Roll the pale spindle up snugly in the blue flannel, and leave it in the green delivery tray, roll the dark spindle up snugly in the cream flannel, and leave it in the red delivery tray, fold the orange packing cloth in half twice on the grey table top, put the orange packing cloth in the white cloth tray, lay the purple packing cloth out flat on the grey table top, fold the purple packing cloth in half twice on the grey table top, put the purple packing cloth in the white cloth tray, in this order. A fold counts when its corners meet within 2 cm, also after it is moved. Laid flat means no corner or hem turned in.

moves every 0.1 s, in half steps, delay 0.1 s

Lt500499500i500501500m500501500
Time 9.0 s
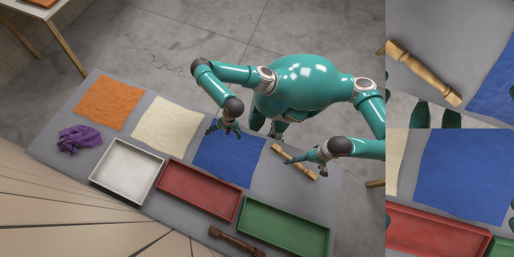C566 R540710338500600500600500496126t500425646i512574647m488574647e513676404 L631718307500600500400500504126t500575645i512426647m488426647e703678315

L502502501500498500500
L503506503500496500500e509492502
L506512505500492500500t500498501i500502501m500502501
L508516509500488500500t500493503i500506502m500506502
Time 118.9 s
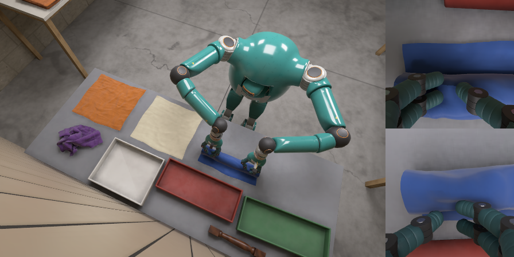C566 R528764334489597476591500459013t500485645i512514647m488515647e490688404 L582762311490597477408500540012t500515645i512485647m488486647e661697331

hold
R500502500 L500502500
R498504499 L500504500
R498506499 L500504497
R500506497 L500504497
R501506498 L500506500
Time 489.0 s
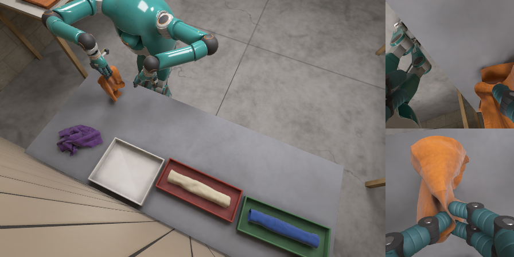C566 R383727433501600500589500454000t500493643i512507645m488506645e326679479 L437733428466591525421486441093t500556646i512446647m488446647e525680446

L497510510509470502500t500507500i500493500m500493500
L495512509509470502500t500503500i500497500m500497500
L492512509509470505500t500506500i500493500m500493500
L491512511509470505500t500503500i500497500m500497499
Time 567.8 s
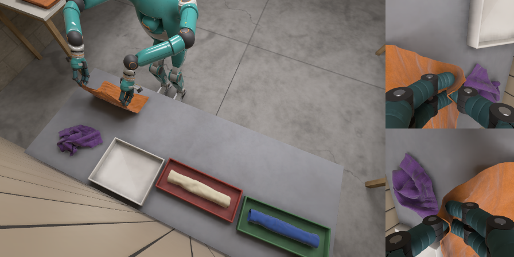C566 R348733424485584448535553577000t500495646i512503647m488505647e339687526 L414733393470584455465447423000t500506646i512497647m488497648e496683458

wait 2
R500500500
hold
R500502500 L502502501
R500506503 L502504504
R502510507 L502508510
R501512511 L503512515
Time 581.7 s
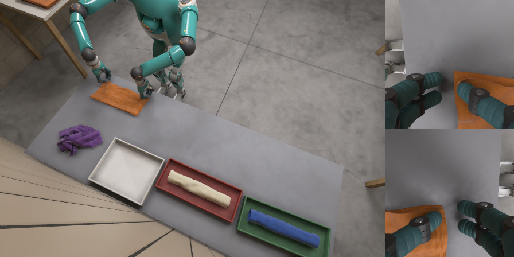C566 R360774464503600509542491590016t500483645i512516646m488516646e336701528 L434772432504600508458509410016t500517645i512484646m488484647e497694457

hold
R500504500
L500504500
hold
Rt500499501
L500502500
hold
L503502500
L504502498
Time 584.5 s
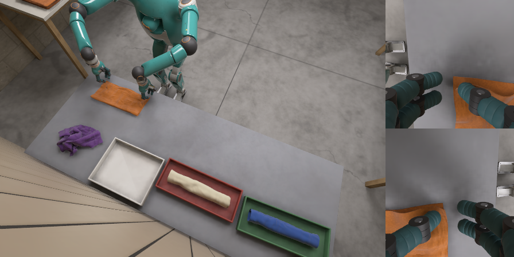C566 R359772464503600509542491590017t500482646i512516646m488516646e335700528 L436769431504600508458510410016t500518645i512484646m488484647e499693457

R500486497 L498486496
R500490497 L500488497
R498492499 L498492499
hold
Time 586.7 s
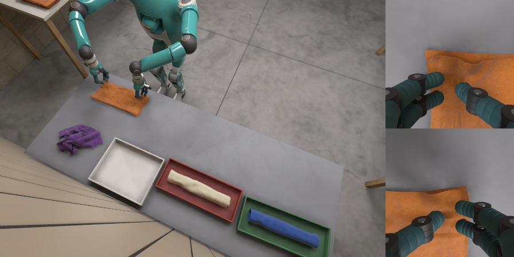C566 R359768456503600498542501591010t500486645i512514646m488513646e336699527 L426766427493599491458489410011t500514645i512486646m488487647e499691457

R501500470487500500500t500499500i500501500m500501500 L463500488479500514500t500499500i500502500m500501500
R503498471486500501500t500500501i500499500m500499500 L463502488482500513500
R500498472486500501500t500500501i500498501 L462502487482500513500t500501500i500499500m500499500
R500498474489500501500t500503499i500498500m500498500 L468502489483500512500t500497499i500502499m500502499
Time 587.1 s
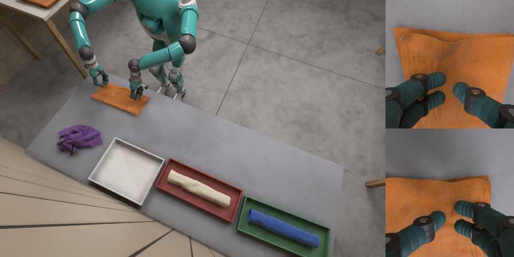C566 R360768449503599488542510590009t500487645i512513646m488512646e337700527 L418766423483596476460471413007t500512645i512488646m488488646e497691457

R500500477490500500500t500501500i500498500m500499500 L472500490484500510500t500501500i500499500m500499500
R503500484493500499500 L478502492488500508500t500497500i500502500m500502500
R500500490494502501500 L485502496492500507500t500494498i500504499m500505499
R501500493 L493500499t500491496i500507497m500508497
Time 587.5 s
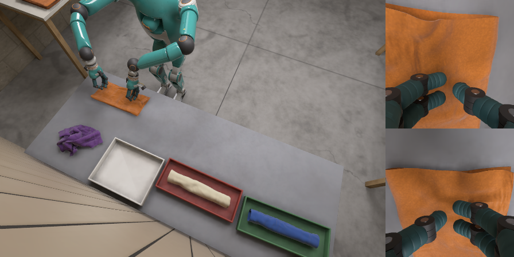C566 R360768444502598481542516589006t500488646i512511647m488511646e338700526 L411766421476591466463459417006t500512645i512488646m488488646e495692457

Lt500503501i500499501m500499501
R500500500 L500500500i500497502
Lt500506503
hold
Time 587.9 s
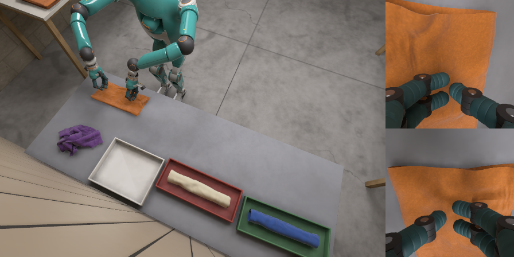C566 R360768443502598479543518589006t500488646i512511647m488511646e338700526 L410766421475590464464457417002t500510644i512490646m488491646e495693457

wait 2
R500502500 L501502498
R500504500 L500504497
R500508500 L498508499
R498508499 L498508499
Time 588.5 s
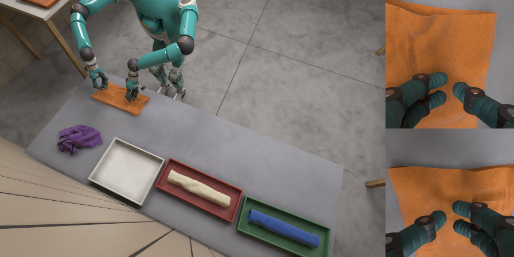C566 R360768443502598479543518589006t500488646i512511647m488511646e338700526 L410766420475590464464457417006t500512646i512489647m488489647e495693457

R498510499 L500510497
R500510497 L500510497
R500512500 L500510497e494496501
R500510500500498500500 L498510496e492498501
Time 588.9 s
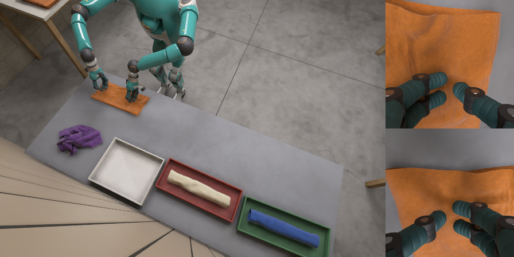C566 R360770443502598479542518589006t500488646i512511647m488511646e339702526 L410769420475590464464457417006t500512646i512489647m488489647e494694457

R498510499 L497510497498500499500e494504501
R500510497 L498512499
R501510498 L498510499
R501504498 L500504497
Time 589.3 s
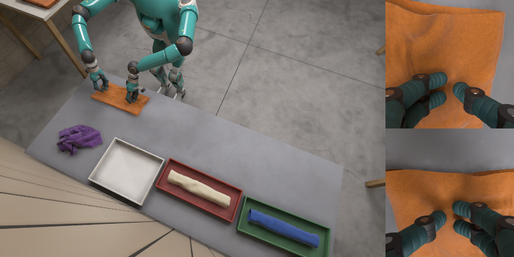C566 R359772443502598480542518589006t500488646i512511647m488511646e339703525 L410771420475590464463457418006t500512646i512489647m488489647e493695457

R500504500 L500504500
hold
R500502500 L500502500
hold
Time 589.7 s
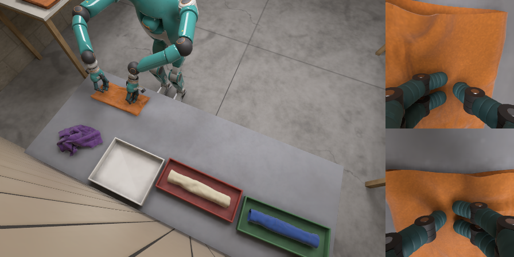C566 R360773443502598479542518589006t500488646i512511647m488511646e339703525 L410772419475590464463457418005t500512646i512490647m488489647e493695457

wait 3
R498502499 Li500499500
hold
R501504498
Li500498501
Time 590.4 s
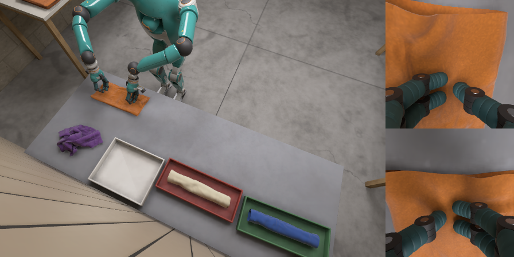C566 R359774443502598479542518589006t500488646i512511647m488511646e339704525 L410772419475590464463457418005t500512646i512490646m488489647e493695457

R500504500 L501502498
hold
R500504500
hold
Ri500501501
Ri500502501
hold
L498502499i500497501
R500502500500502500500
R500504503500504497500i500503501 L498502496500502500500
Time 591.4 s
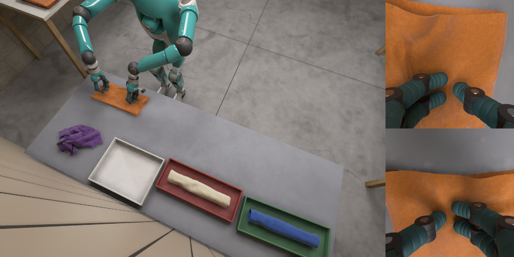C566 R360774443502598479542518589005t500488646i512510646m488511646e339704525 L410772419475590464463457418005t500512646i512490646m488489647e493695457

R501502506500506497500 L495500493498506499500
R501502508500510497500i500504502 L493500492498510496500
R504504511501514498500 L490500490497512495500
R506504512503516497500 L490498487497514495500
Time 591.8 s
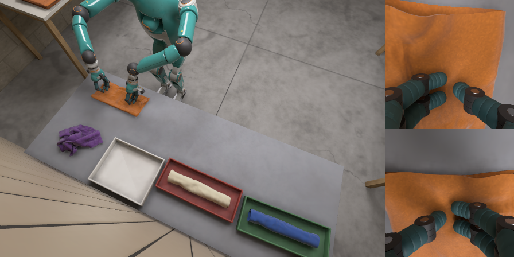C566 R360774444502598479547518586005t500488646i512509646m488511646e338704526 L409772418475590464458457420006t500512646i512489646m488489647e492695457

R506504515501516496500i500505502 L490498487497516495500
R506506515501518496500 L490496487495516496500i500498501
R506506515501518496500i500506503 L489496488494516495500i500499501
R507506516501518496500i500507503 L489498486495516493500i500500501
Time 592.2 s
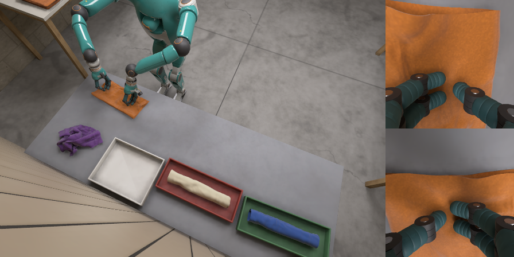C566 R361774447502598479558516580005t500488646i512508645m488511646e337703527 L407771415475590464448456427007t500512646i512487647m488489647e490696457

R509506515501516496500i500508503 L487502487495516493500i500502500
R509506515501516496500i500509503 L486502486497514495500i500502499
R510506513501518496500i500510504 L489502486497514495500
R511506514501518496500 L487502487495516493500i500501499
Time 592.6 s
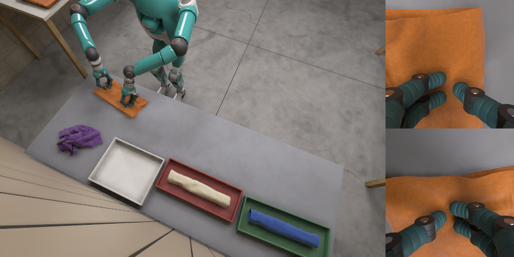C566 R363774449502598479567514573004t500488646i512508645m488511646e335703529 L405771413475590464439457433006t500512646i512488648m488489647e486697457

R511506514501518496500i500511504 L487502487495516493500
R511506514501516496500i500511504 L486502486495516493500
R513506513503516497500i500512504 L484500487495516493500
R514508511503518497500 L486500489494514495500
